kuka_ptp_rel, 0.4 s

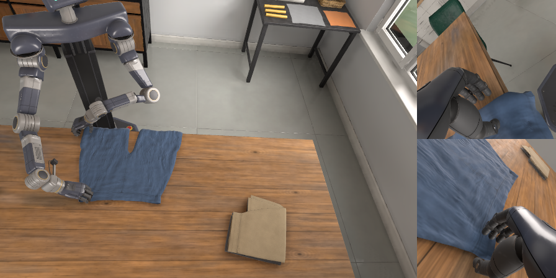R joints 22 62 -44 31 75 -74 -77, 644 -202 783, 0 2 -100, 36 93 2, 42, tips 15 19 124, 21 76 126, 4 76 125, -12 76 122, -28 78 109. L joints 15 41 -82 97 66 -71 -43, 269 -107 784, -1 -2 -100, 43 90 -2, 42, tips 15 -19 124, 21 -75 125, 4 -75 125, -13 -76 121, -28 -78 109. Torso joints 532. Base. Camera 1324 -26 2044, -48 35 -81, 45 89 12

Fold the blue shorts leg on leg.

R: PTP_REL {A1 -0.22, A2 -0.45, A3 0.20, A4 -0.44, A5 -0.18, A6 1.16, A7 0.26}
R: GRIP(41.8)
L: PTP_REL {A1 0.39, A2 -0.69, A3 -0.59, A4 -0.28, A5 -0.52, A6 0.45, A7 -0.50}
L: GRIP(41.9)
